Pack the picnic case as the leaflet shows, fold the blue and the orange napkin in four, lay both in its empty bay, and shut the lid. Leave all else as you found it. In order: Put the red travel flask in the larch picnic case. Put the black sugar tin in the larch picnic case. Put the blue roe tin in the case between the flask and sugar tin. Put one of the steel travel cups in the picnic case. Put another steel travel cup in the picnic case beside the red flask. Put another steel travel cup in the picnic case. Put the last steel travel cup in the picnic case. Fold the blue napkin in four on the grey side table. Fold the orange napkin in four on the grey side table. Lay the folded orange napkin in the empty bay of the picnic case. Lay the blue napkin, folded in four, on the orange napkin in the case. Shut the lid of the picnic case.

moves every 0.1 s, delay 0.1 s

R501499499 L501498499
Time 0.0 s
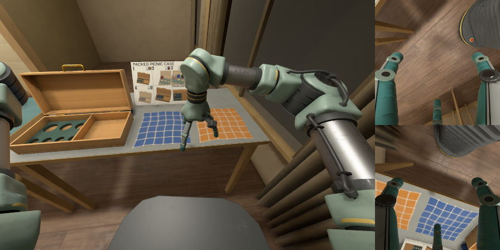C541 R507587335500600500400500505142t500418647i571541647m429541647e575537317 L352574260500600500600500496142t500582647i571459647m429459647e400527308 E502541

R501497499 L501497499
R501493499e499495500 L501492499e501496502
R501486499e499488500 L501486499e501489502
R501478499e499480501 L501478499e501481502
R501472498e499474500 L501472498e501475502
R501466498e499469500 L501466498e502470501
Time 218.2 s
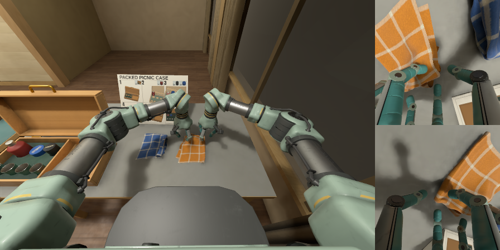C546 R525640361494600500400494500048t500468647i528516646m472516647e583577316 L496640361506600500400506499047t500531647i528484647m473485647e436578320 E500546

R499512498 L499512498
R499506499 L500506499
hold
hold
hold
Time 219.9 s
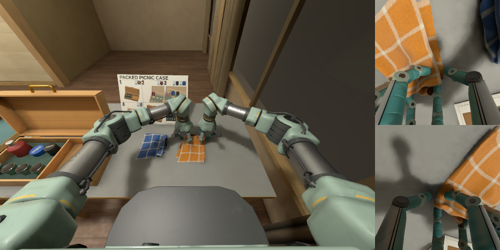C546 R524643361494600500400494500028t500479646i520512646m481511646e582579316 L497644361506600500400506500028t500521647i520489646m482489647e437581320 E500546

R498499499t500505498i494496497m507496497 Li496502500
Rt500504500i497498500m504498500 L501499499t500496499i496502499m505503498
R498499499t500503501 L501499499t500493497i492504496m509505495
R498499498t500502502i499500502m501499502 L502499499t500491496i489506495m512507494
R498499498t500503501i497499501m502499501
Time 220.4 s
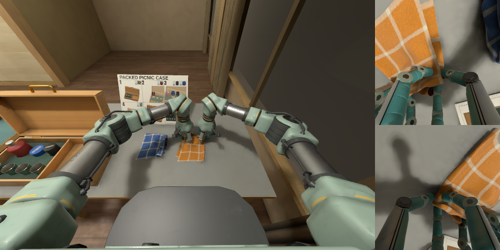C546 R523643361494600500400494500019t500483646i516509646m485508646e581580316 L498644361506600500400506500017t500516646i515491646m487493645e438581320 E500546

R498499498t500504500i496498500m504498500 Li494504497
R498499499i496497500 L501499498t500495498i495503497
R498499499t500504500i495497500m505497500
R498498499i495497500 L502499499
R498498499t500503499i496498498m504498498 Lt500495498m505503498
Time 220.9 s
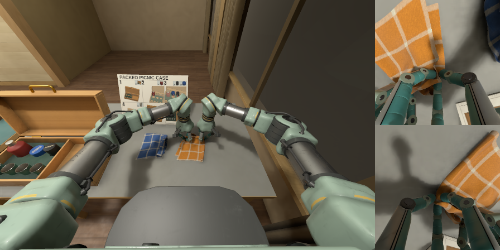C546 R523644361494600500400494500012t500487647i514507647m488507647e581580316 L499644361506600500400506500007t500512644i510494643m492495643e438581320 E500546

R498498499t500507497i491495495m509495495 L502499499
R498499499t500511494i487493492m513493492
Ri487494493m513493493 Lm506503497
Rt500509496 Lt500495498
hold
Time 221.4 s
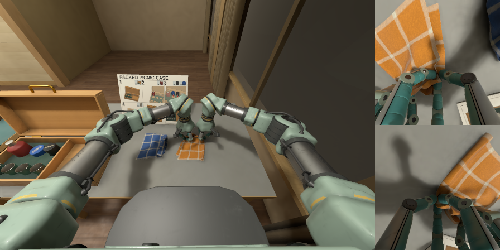C546 R522643361494600500400494500004t500491646i509505645m491506646e580580316 L499644361506600500400506500006t500512645i510494643m492495644e439581320 E500546

Li496503498
hold
Li495503498
R499496499 L500497498
R499492499 L500492498
R499487499 L500487499
R500483499 L499483499t500495498
R500480499 L499480499
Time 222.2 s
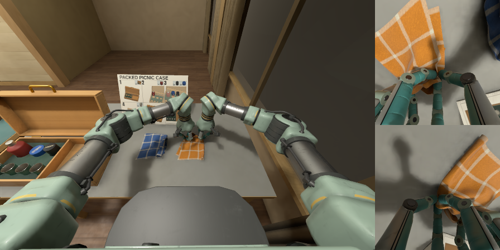C546 R522641361494600500400494499004t500491646i509505645m491506646e580578317 L499642361506600500400506500005t500511645i509495643m492496644e438579320 E500546

R500478499 L499478499m506503497
R500476498 L500476499t500495498
R500473499 L500473499
R500472499 L500472499
R500472499 L500472498i495503498
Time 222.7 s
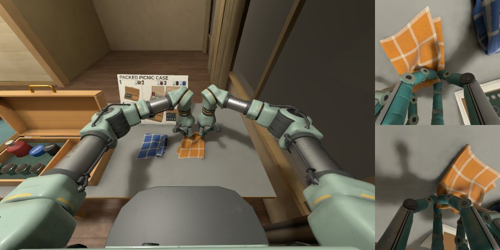C546 R522633361494600500400494500004t500491646i509505645m491506646e581574317 L499633361506600500400506500005t500511645i509495643m492496644e438575321 E500546

R500477499 L499477498m507504497
R500485498 L499485498
hold
Lt500494497i494503497
hold
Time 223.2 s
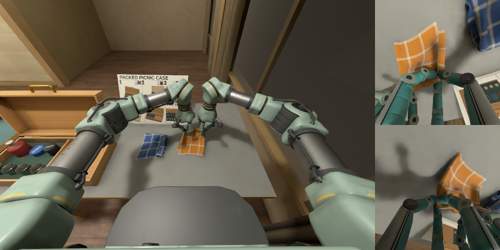C546 R522626361494600500400494500004t500491646i509505645m491506646e582569318 L499627361506600500400506500004t500511645i509495644m492496644e437570322 E500546

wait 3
R499488499 L500488499
R499477499 L500476499e502491501
R499463499 L500461499e501481502
R499455498 L499453499e502474503
R497451497 L496448498
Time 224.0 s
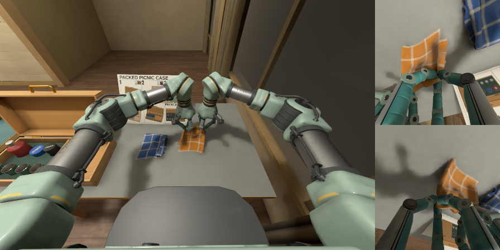C546 R522619361494600500400494500004t500491646i509505645m491506646e582565319 L499620361506600500400506500004t500511645i509495644m492496644e437567322 E500546

R492449496 L492448496500500499500
R482453493 L483452493
R472458490 L473459490
R462469487 L462469487
R455479484 L454479485
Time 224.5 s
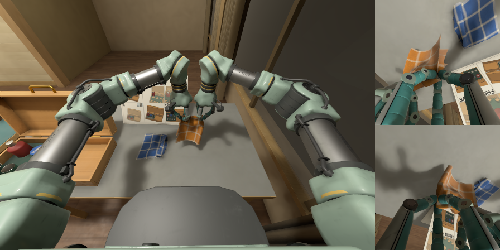C546 R516601359494600500400494500004t500491646i509505645m491506646e579554320 L494601359507600500400507500004t500511645i509495644m492496644e432555323 E500546

R451489482 L450488483
R449493482 L449493482500501501500
R449496482 L449496482
R449497482500501500500 L449497481
R450497482 L449498482
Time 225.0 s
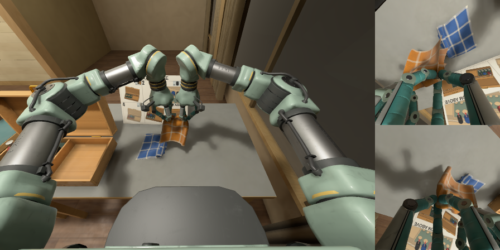C546 R495597353494600500400494500004t500491646i509505645m491506646e562550323 L472597353506600500400506500004t500511645i509495644m492496644e410552316 E500546

R450497482 L449497482
R450497482500500500500 L449497482
R450497482 L450497482
R450497482 L450497482
R451497482 L450497482
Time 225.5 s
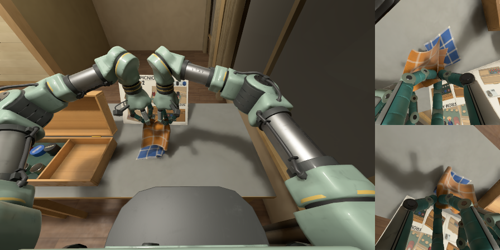C546 R477597347494600500400494500004t500491646i509505645m491506646e548550324 L454597347506600500400506500004t500511645i509495644m492496644e395552308 E500546

R451497482e448501491 L450497482
R451497482 L450497481500500501500
R451497482500500500500 L451497482
R453497482 L453497483
R461497485 L461497486
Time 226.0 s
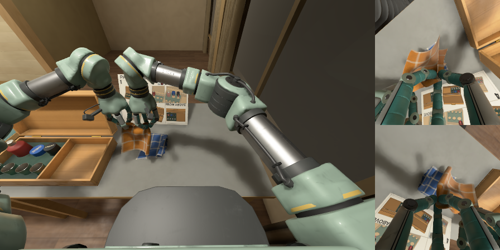C546 R455596340495600499400495500004t500491646i509505645m491506646e524548319 L432596340506600500400506500004t500511645i509495644m492496644e378551293 E500546

R471498488 L470497489
R484498493 L483497493
R493498496 L493498496
hold
hold
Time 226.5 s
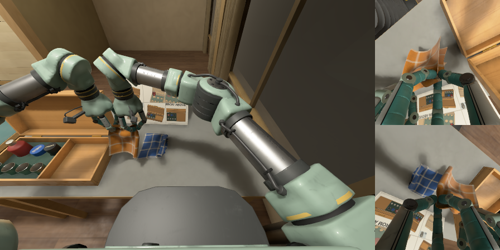C546 R447595337495600500400495500004t500491646i509505645m491506646e517547316 L424595337506600500400506500004t500511645i509495644m492496644e373551287 E500546

hold
hold
hold
hold
R503499499 L503498499
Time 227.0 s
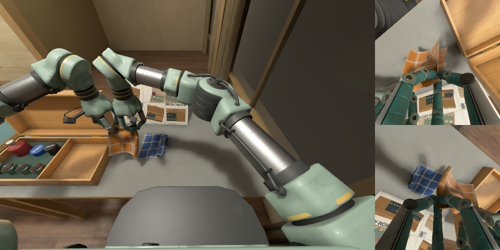C546 R447595337495600500400495500004t500491646i509505645m491506646e517547316 L424595337506600500400506500004t500511645i509495644m492496644e373551287 E500546

hold
hold
hold
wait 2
R502499497 L501498497
R502499490500501500500 L501499491500501500500
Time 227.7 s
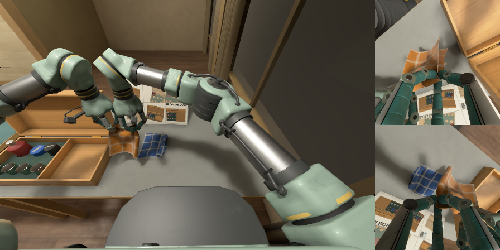C546 R447595337495600500400495500004t500491646i509505645m491506646e517548316 L424595337506600500400506500004t500511645i509495644m492496644e373551287 E500546

R502499481500502500500 L502499483500502500500
R503498468500503500500 L502499471500503500500
R503498458500504499500 L502498462500504501500
R504498451500505499500 L502498456500505501500
R503498448500506499500 L502498454500505501500
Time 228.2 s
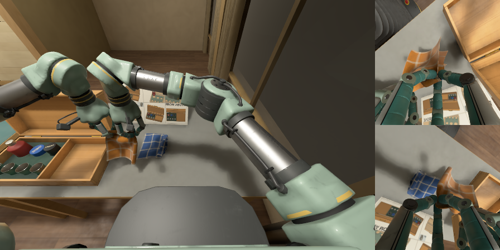C546 R448595327495600500400495504004t500491646i509505645m491506646e519549317 L424595328505600500400505504004t500511645i509495644m492496644e371551283 E500546

R503499448500506500500 L502498454500505500500
R503499449500506500500 L502498454500505500500
R504499449500505500500e494513498 L502499454499506500500
R503498450500505500500 L502499454499506500500
R503499456500504500500 L502499460499505500500
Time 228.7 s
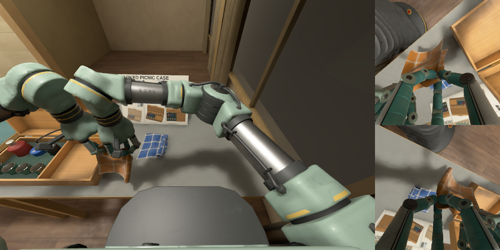C546 R448595308495600501401495512004t500491646i509505645m491506646e519552317 L425595310505600500401505511004t500511645i509495644m492496644e365552274 E500546

R503499465500504500500 L502499467
R502499477 L501499480500502500500
hold
L501498496
hold
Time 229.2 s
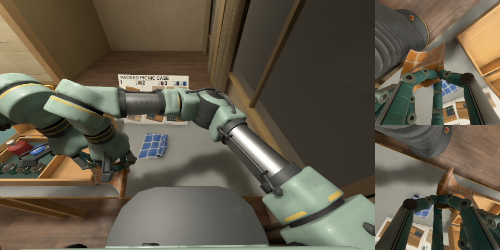C546 R449596297495600501401495516004t500491646i509505645m491506646e516555316 L425596301505600500401505515004t500511645i509495644m492496644e362552269 E500546

hold
hold
B500502501
B500509503
B500520508
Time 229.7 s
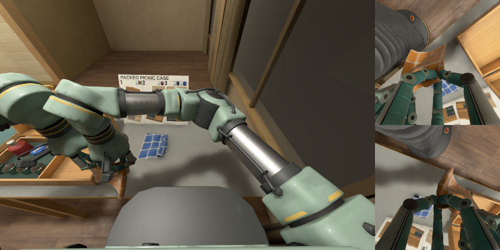C546 R448596296495600501401495516004t500491646i509505645m491506646e516555316 L424595300505600499401505515004t500511645i509495644m492496644e362552268 E500546

L498500499500500500500 B500532513
R496500499500500499500 B500542517
B499550519
L498500499 B499555522
B499557523
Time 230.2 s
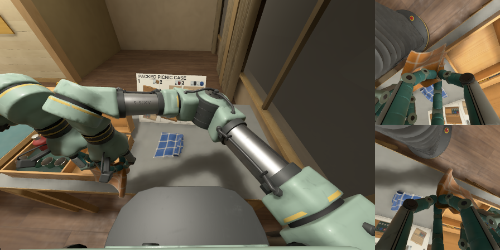C546 R448596296496600501401496516004t500491646i509505645m491506646e516555315 L424596300505600499401505515004t500511645i509495644m492496644e362552268 E500546

B499557523
B499555522
B500550521
B500543518
B500533514
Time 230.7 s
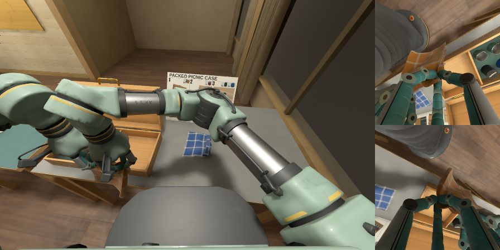C546 R449596297496600501401496516004t500491646i509505645m491506646e520555316 L425596300505600499401505515004t500511645i509495644m492496644e366552270 E500546

B500523509
hold
hold
hold
hold
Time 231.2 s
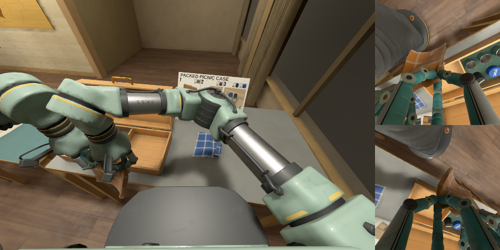C546 R450596297496600501401496516004t500491646i509505645m491506646e517555316 L425595300504600499401504516004t500511645i509495644m492496644e363552270 E500546

hold
hold
hold
hold
hold
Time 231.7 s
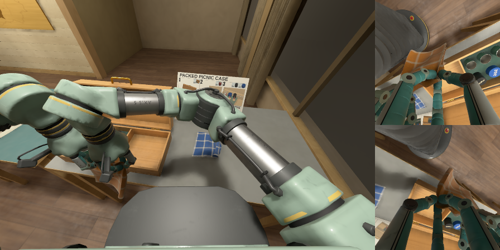C546 R449596297496600501401496516004t500491646i509505645m491506646e517555316 L425596300505600499401505515004t500511645i509495644m492496644e363552269 E500546

hold
L501499499
hold
hold
hold
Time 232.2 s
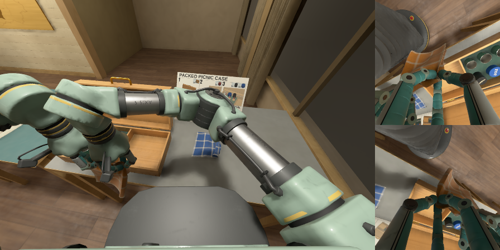C546 R449596297496600501401496516004t500491646i509505645m491506646e516555316 L424596300505600499401505515004t500511645i509495644m492496644e362552268 E500546

R501499499
hold
hold
hold
hold
hold
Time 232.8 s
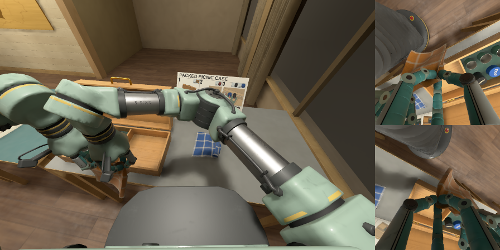C546 R449596297496600501401496516004t500491646i509505645m491506646e516555316 L425596300505600499401505515004t500511645i509495644m492496644e362552268 E500546

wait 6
R502509498 L502509498
R502520498 L502520498
R502532498 L502531497
R502536500 L502536499
R504536507 L504536507
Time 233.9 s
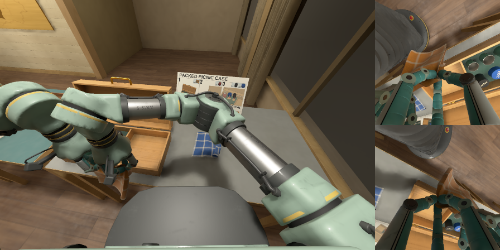C546 R449603296496600501401496516004t500491646i509505645m491506646e517561316 L425603300505600499401505515004t500511645i509495644m492496644e362556268 E500546

R505533516 L505533516
R507526527500500501500 L507526528
R508520536 L507519536
R508515541 L508515541
R508514543 L508513543
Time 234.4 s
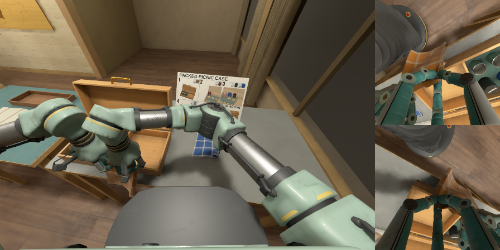C546 R450614304495600501401495516004t500491646i509505645m491506646e521567317 L426614307505600499401505515004t500511645i509495644m492496644e364560272 E500546

R507514543 L508513542
R507514542 L507514542
R508515541 L507515541
R508515540 L507516541
R508516540 L507516540
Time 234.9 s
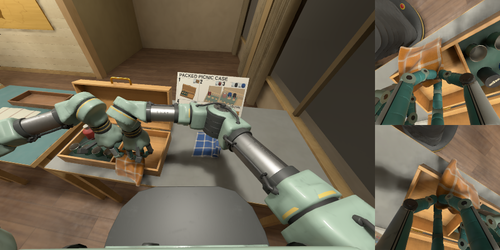C546 R453621322495600500401495516004t500491646i509505645m491506646e526569318 L429621326505600499401505515004t500511645i509495644m492496644e372565285 E500546

R507517538 L507517538
R507518536 L507517536
R506518534 L506518534
R506517532 L506517532
R506516530 L506516530
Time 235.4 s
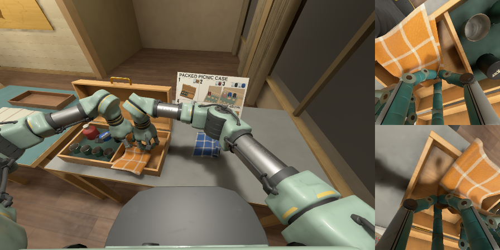C546 R455628336495600500401495516004t500491646i509505645m491506646e527571318 L431627340505600499401505515004t500511645i509495644m492496644e378568292 E500546

R506515528 L506515528
R506515526 L505515527
R505516523 L504516523
R504517518 L503517518
R503518512 L503518511
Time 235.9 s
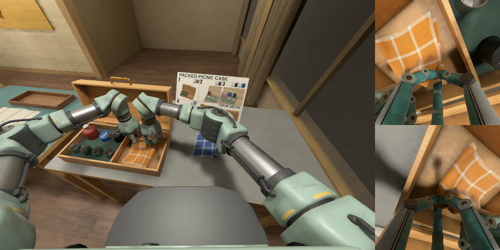C546 R457634348495600500401495516004t500491646i509505645m491506646e524573317 L433634352505600499401505515004t500511645i509495644m492496644e385571298 E500546

R503517506 L502517506
R502512502 L502512503
hold
hold
hold
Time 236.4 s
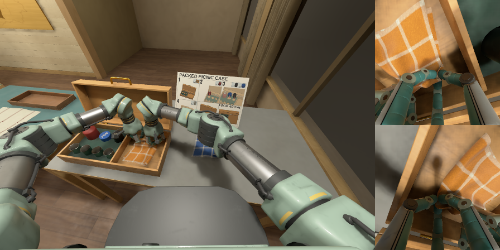C546 R458641352495600501401495516004t500491646i509505645m491506646e521576315 L434641355505600499401505515004t500511645i509495644m492496644e388575300 E500546

hold
Rt500506496i492495495m509494494 Lt500496498i496502498m505503497
Rt500498498i499500498m502498497 Lt500502500i501499501m499499500
Rt500490500i508505501m493504500 Lt500509501i508495502m491494501
Rt500487501i511507502m490506501 Lt500511502i510494503m489493502
Rt500488501i512507502m489507501 Lt500510501i509495502m489493502
Rt500494501i507504501m493504501 Lm494497501
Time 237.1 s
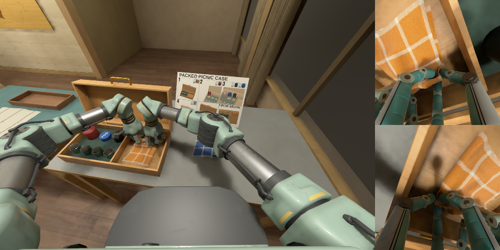C546 R458641352495600501401495516016t500483646i514508646m486508646e521576315 L434641355505600499401505515018t500518646i515491645m486492645e388575300 E500546

Ri502501500m497501500 Lt500502500
hold
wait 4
R501493499m501500500 L501493499
R501483499 L501483499
R501473498t500492500i507504500m493504500 L501473499t500509500i508496500m492495500
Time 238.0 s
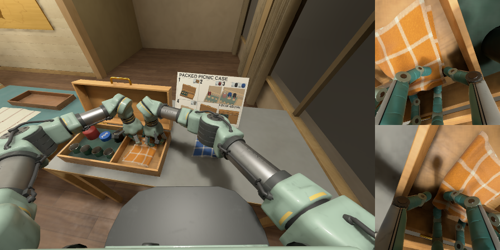C546 R458640352495600501401495516029t500477647i520511646m480511647e522575315 L434640355505600499401505515029t500523647i520489646m481489646e388574300 E500546

R501467498t500491500i508505500m492505500 L501467499i508495500
R501464497 L501464498i507496500
R501461495 L500461495
R500458490 L499457490
R499454483 L499454483
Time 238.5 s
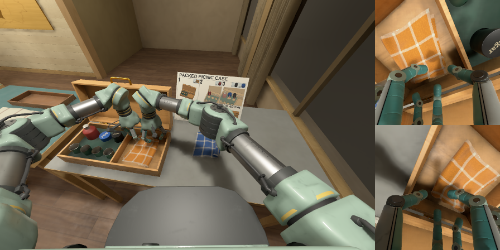C546 R458627351495600501401495516047t500468647i527516646m473516647e523569317 L434627355505600500401505515047t500532647i527484646m473484646e387568300 E500546

R499455479e504479504 L499455479
R499461480 L498462480
R500473484 L499472485
R500484491
L501493496
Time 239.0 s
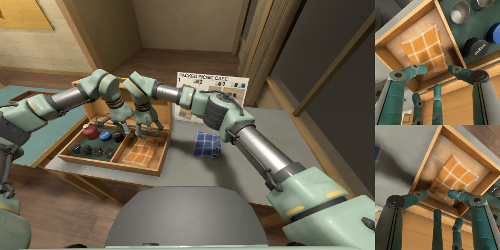C546 R457612345495600501401495516048t500468647i528516646m472516647e526560319 L433612349505600500401505515048t500532647i527484646m473484646e382559298 E500546

hold
hold
hold
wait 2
R515499499 L514499499
R529500499 L529499499
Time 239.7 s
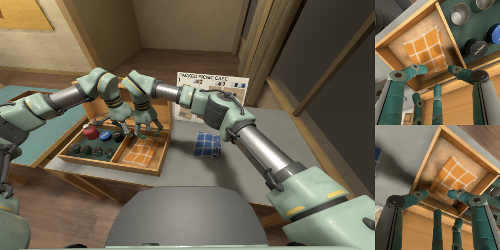C546 R457612344495600501401495516048t500468647i528516646m472516647e525560319 L433612348505600499401505515048t500532647i527484646m473484646e382559297 E500546

R548501500 L548500500
R560502500 L560501500500501501500
R567502500500501500500 L567501500
R569502499 L568501500
R568502499 L568501499500501500500
